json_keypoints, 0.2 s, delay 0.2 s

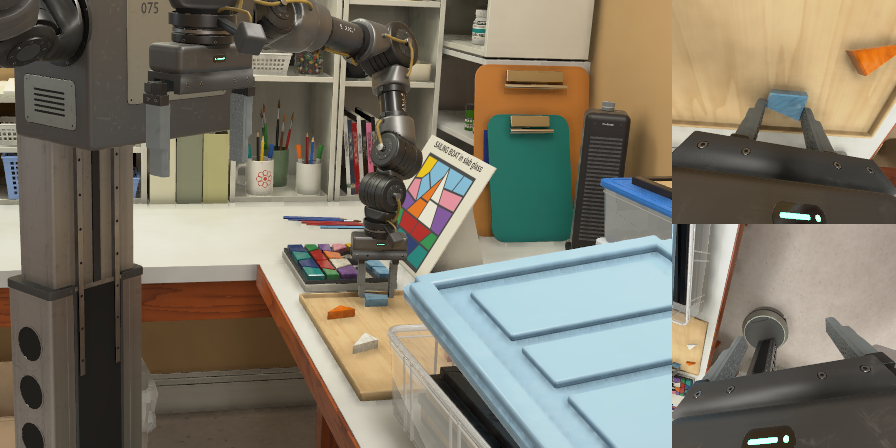R 512 -348 468, 0 0 -100, 0 -100 0, 110. L 191 512 32, 0 0 -100, -75 -66 0, 50. Base. Camera 1233 -1107 673, -56 79 -25, 81 59 5
{"right": {"points": [512.2, -347.9, 588.1, 512.1, -282.9, 468.1, 512.1, -412.9, 468.0]}, "left": {"points": [191.2, 511.9, 151.7, 165.2, 488.8, 31.6, 217.4, 534.8, 31.7]}, "base": [0.0, 0.0, 0.000]}

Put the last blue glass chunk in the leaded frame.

{"right": {"points": [512.0, -347.9, 588.1, 512.0, -282.8, 468.2, 511.9, -412.8, 468.1]}, "left": {"points": [190.0, 512.1, 176.0, 167.8, 492.4, 55.9, 212.7, 531.9, 56.0]}, "base": [-0.1, 0.1, 0.000]}
